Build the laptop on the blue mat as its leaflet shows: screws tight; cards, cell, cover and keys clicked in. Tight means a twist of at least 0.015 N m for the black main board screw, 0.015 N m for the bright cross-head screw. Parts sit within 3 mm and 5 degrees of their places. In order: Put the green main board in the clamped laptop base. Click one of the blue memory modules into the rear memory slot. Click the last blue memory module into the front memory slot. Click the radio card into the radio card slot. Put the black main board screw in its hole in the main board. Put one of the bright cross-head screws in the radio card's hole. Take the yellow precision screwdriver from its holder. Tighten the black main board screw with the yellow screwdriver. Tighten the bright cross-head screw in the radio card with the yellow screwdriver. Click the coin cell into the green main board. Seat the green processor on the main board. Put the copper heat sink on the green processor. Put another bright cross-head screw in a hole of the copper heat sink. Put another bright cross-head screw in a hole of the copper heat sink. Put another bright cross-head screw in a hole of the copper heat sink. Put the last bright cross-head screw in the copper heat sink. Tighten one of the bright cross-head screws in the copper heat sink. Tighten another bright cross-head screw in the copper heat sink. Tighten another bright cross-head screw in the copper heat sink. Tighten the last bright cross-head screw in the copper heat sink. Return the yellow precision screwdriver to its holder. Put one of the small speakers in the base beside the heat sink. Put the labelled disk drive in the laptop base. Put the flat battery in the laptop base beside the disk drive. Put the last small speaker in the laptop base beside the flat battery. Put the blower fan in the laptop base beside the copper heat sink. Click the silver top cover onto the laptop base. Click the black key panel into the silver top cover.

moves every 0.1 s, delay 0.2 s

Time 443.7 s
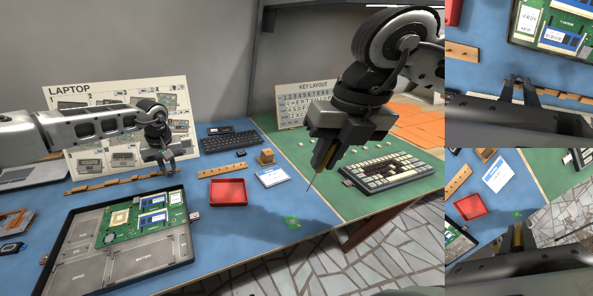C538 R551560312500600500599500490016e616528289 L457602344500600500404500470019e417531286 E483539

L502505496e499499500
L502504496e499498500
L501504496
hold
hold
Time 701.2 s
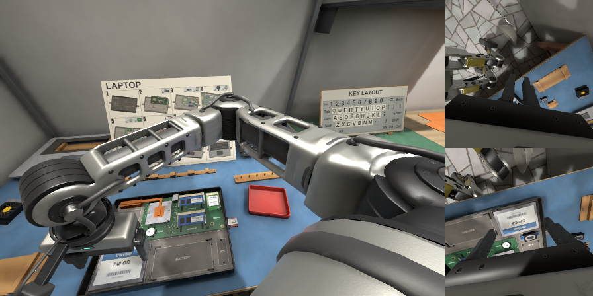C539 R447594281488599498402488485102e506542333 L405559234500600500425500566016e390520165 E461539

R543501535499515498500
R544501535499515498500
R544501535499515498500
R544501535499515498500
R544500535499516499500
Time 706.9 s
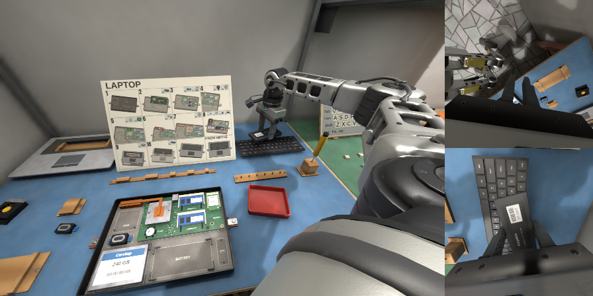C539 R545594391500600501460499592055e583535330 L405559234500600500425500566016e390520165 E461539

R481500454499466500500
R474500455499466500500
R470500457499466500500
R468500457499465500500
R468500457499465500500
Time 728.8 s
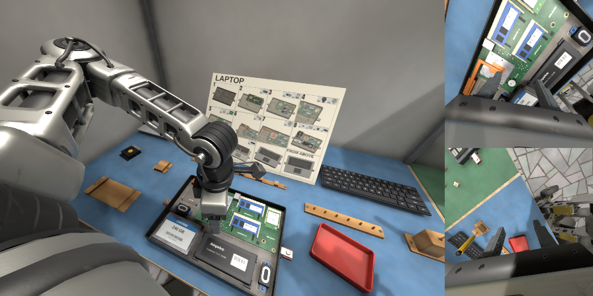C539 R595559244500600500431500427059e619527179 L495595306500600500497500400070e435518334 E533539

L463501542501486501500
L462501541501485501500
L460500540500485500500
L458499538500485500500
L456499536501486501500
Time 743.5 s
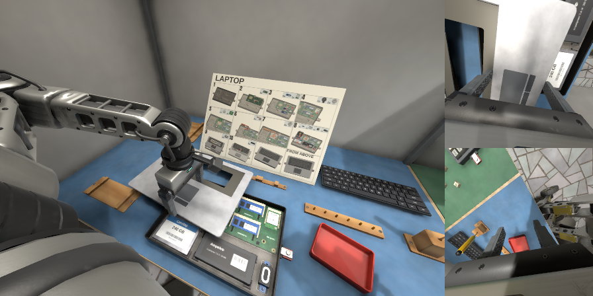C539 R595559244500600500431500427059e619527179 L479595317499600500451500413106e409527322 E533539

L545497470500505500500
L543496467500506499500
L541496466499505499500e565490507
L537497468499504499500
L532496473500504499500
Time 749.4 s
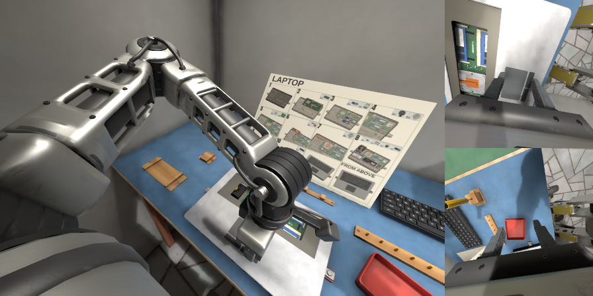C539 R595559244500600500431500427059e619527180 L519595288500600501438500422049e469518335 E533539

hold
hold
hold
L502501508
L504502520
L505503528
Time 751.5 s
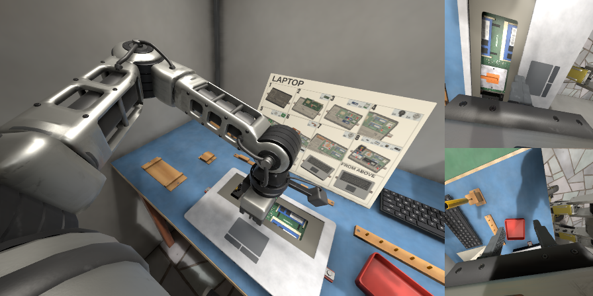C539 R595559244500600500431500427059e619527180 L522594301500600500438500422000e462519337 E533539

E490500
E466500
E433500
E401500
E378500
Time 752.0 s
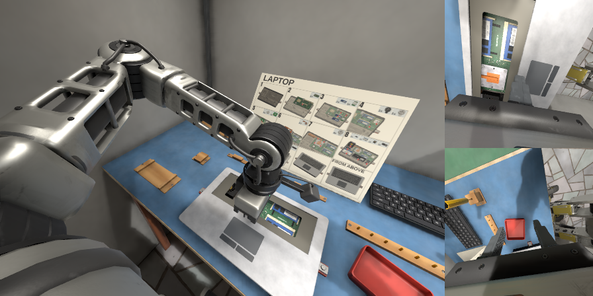C539 R594559251500600500437500422059e622527189 L516594303500600500444500417000e454519333 E529539

E370500
E378500
E401500
E436500
hold
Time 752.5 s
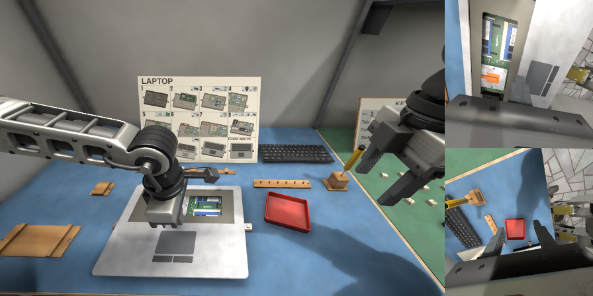C539 R564559302500600500495500400059e624527269 L471594298500600500504500400000e402519286 E492539

hold
hold
hold
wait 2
R497503506500492500540 L494491497e496491493
R494507513500483500540 L486481493
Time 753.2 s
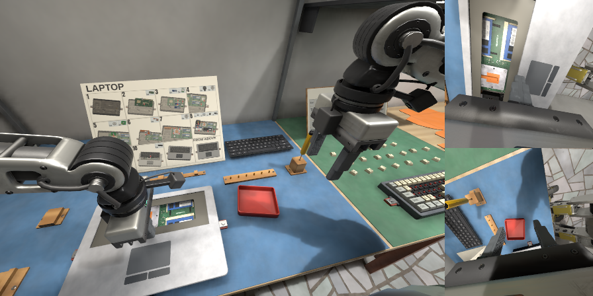C539 R551559312500600500512500401059e616527289 L460594293500600500520500402000e395519269 E483539

R492510518500474500540 L474475488
R490512522500469500518 L465474483
R488513524500466500500 L460473480
R488513525501466500500 L459473480
R489513525501466500500 L459472480
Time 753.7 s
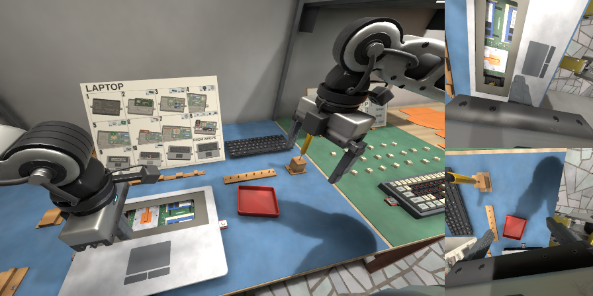C539 R548563319500600500546500411110e613527294 L450584288501600500520500402000e386514257 E483539

R489513525501466500500 L460472480
R489513525500465500500e485501515 L460473480
R489513525500465500500e486501514 L460474480
R489512525501466500500e486502513 L464476483
R491513525501466500500 L470480486
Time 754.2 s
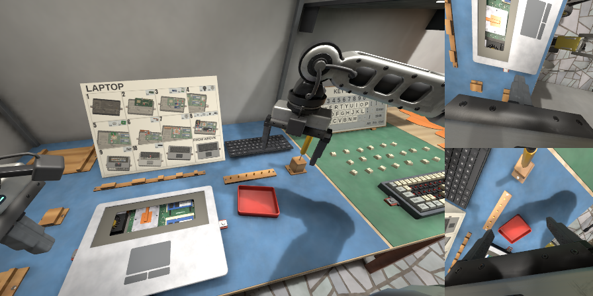C539 R542570333500600499590500457110e605529302 L428569277501600500521500402000e374517228 E483539

R492512526501466500500 L478485490
R494512526501466500500 L485490493
R495512527501465500500 L492495497
R497512527500465500500 L497498499500500501500
R499512527500466500500
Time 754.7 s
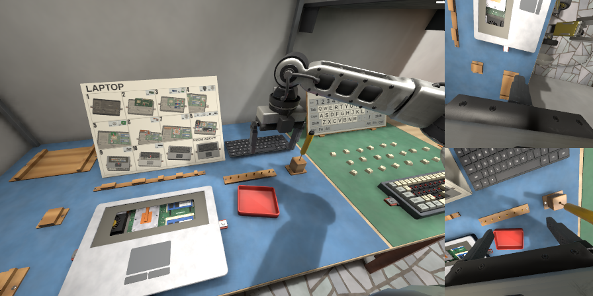C539 R537577347500600500598500519110e598531309 L414560270501600500520500402000e373522212 E483539

R500511527500466500500
R501511528501465500500
R501511528501465500500
R501511528500466500500
R501511528500466500500
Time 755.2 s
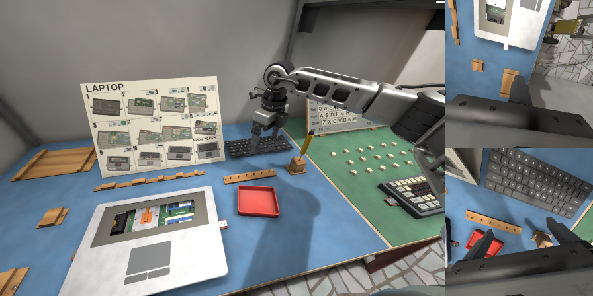C539 R536583360500600500571500570110e590534314 L413559269500600500520500402000e373522212 E483539

R501511528501465500500
R501511527501466500500
R501510525500469500500
R501510521500474500500
R500511514501483500500
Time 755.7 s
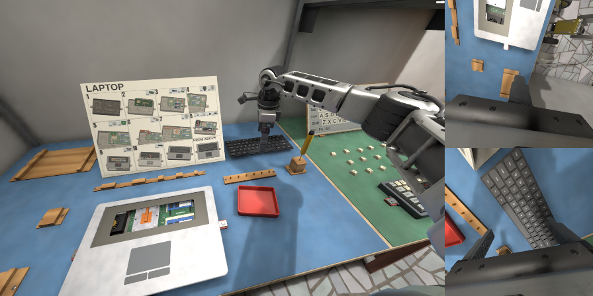C539 R537589375500600500514500599110e580536319 L413559269500600500520500402000e373522212 E483539

R500512507501491500500
R500508503
hold
R500500500
hold
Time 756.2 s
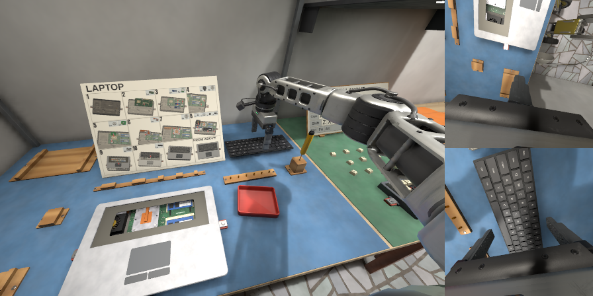C539 R537595383500600500480500598110e573538321 L413559269500600500520500402000e373522212 E483539

hold
R500508499
R500515498
R501516499
R501511499
R500506499
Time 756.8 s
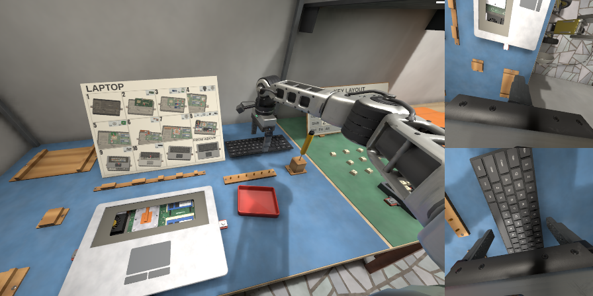C539 R537598383500600500480500598110e573539321 L413559269500600500520500402000e373522212 E483539

R500502500
hold
hold
R499500500500500500460
R500500500500500500460
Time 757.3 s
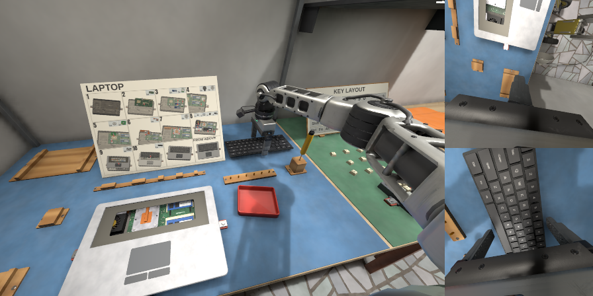C539 R537602383500600500480500598110e574541321 L413559269500600500520500402000e373522212 E483539

R500500500500500500460
R500500500500500500490
R500497500500500500490
R500486500500500500490
R500472499
R500458497
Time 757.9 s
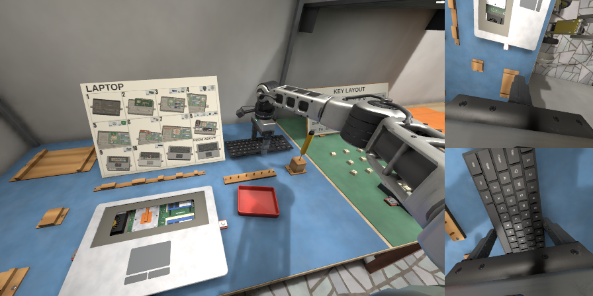C539 R537602383500600500480500598097e573541321 L413559269500600500520500402000e373522212 E483539

R500449496
R500444495
R501444494e502472498
R501445491 Le500499499
R501448486
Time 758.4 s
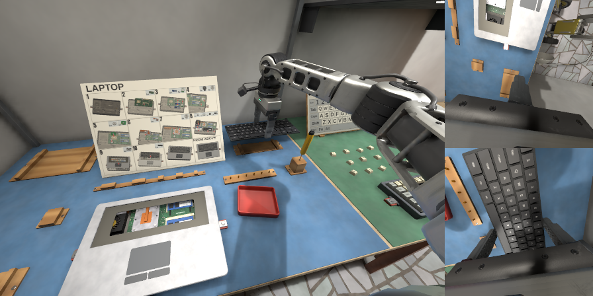C539 R537579381500600501480499598097e576531321 L413559269500600500520500402000e373522212 E483539

R501460472
R502476457
R496488450e531493484
R486497449
R471500455
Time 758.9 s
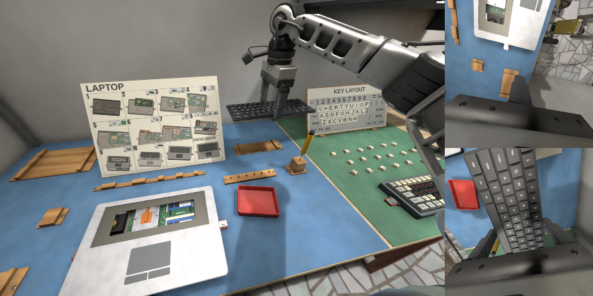C539 R538555369500600501480499598097e584521317 L413559269500600500520500402000e373522212 E483539

R460501463
R453501467
R451501469
R452500470
R452500471
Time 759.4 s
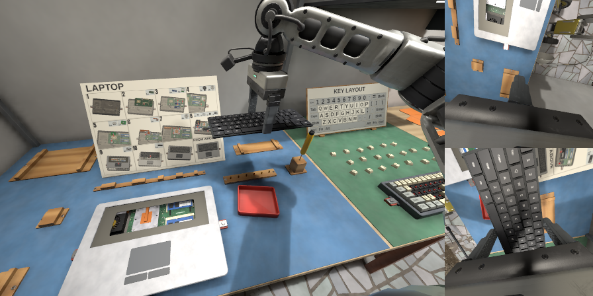C539 R522554346501600501480500598097e584518316 L413559269500600500520500402000e373522212 E483539

R452500470e465490508
R452500470
R453499471
R453499471
R453500470500499501500
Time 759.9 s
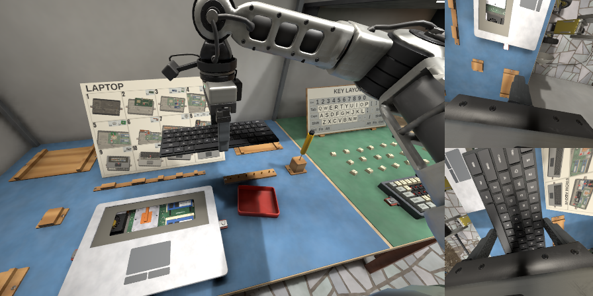C539 R498554332501600501480500598097e565514321 L413559269500600500520500402000e373522212 E483539

R453501470
R453505471
R456512473
R466528479
R478542486
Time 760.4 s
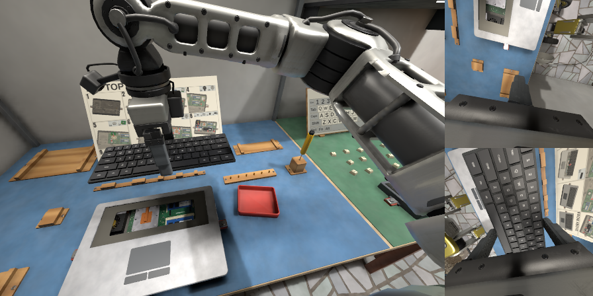C539 R470555314500600500479500598097e541512321 L413559269500600500520500402000e373522212 E483539

R488552493
R493554496
R496549498
R498542498
R499531499
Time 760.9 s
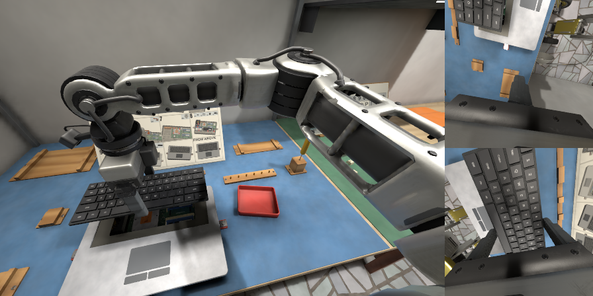C539 R458578307500600500479500598097e529522320 L413559269500600500520500402000e373522212 E483539

R499520499
R500509500
hold
hold
hold
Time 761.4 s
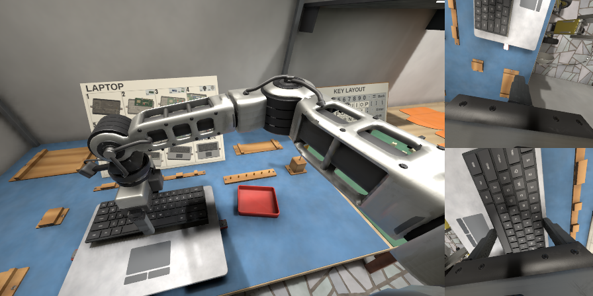C539 R457593306500600500479500598097e528530320 L413559269500600500520500402000e373522212 E483539

R500505499
R500511499500501500500
R499512499
R499508500
R500504500
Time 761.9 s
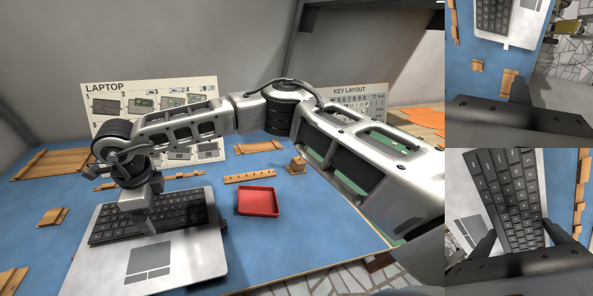C539 R458595306500600500480500598097e528532320 L413559269500600500520500402000e373522212 E483539

hold
hold
R500500500500500500510
R500500500500500500507
hold
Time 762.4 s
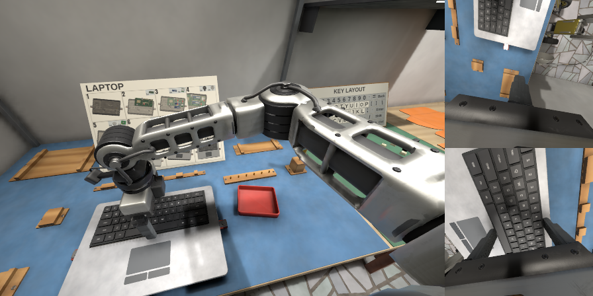C539 R457598306500600500480500598097e527533320 L413559269500600500520500402000e373522212 E483539

hold
R500497500
R500491500
R500489500
hold
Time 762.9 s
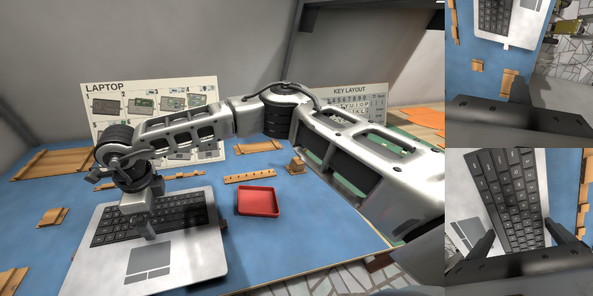C539 R457597306500600500480500598104e527533320 L413559269500600500520500402000e373522212 E483539

hold
R500500500
hold
R500500500500500500460
R500500500500500500460
R500500500500500500460
R500500500500500500460
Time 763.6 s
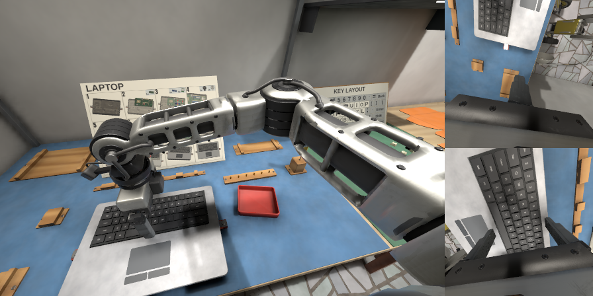C539 R457594306500600500480500598104e528531320 L413559269500600500520500402000e373522212 E483539

R500500500500500500460
R500500500500500500475
hold
hold
R500502500
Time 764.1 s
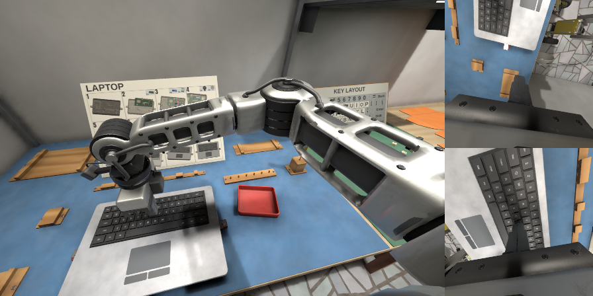C539 R457594306500600500480500598000e528531320 L413559269500600500520500402000e373522212 E483539

R500507500
R500510500
R500509500
R500507500
hold
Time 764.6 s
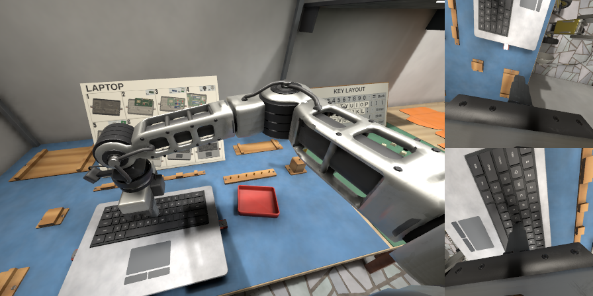C539 R457597306500600500480500598000e527532320 L413559269500600500520500402000e373522212 E483539

R500504500
R501498500
R500493500
R500490500
R500492500500499500500
